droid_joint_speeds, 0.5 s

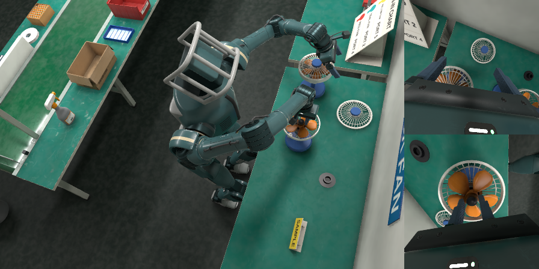R joints 126 -7 -121 86 -47 63 165, 402 86 203, 1 1 -100, -100 5 -1, 32. L joints 58 61 -30 114 -116 102 41, 489 349 275, 50 6 -86, 11 -99 0, 110. Torso joints 385. Base. Camera 466 -595 1463, -32 36 -88, 92 34 -20

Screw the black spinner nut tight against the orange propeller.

[-0.25, 0.13, 0.29, 0.00, -0.38, 0.23, -1.81, 0.71, 0.00, 0.00, 0.00, 0.00, 0.00, 0.00, 0.00, 0.00, 0.000, 0.000, 0.000, 0.000]
